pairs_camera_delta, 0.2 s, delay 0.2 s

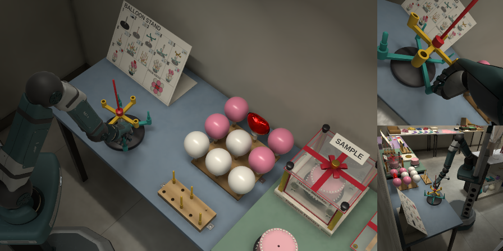R -255 63 1783, 1 60 80, 60 -64 47, 0, tips 16 38 124, 22 52 124, 3 53 125. Base. Camera 1597, 1 -58 -82

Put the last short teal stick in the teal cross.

position x=-1 y=+5 z=+8 rotation rx=-0.1 ry=+0.0 rz=+0.1 thumb thumb_x=+0 thumb_y=+4 thumb_z=-1 index index_x=-1 index_y=-2 index_z=-1 middle middle_x=+0 middle_y=-3 middle_z=-1 | base forward=+0 left=+0 turn_left=+0.0
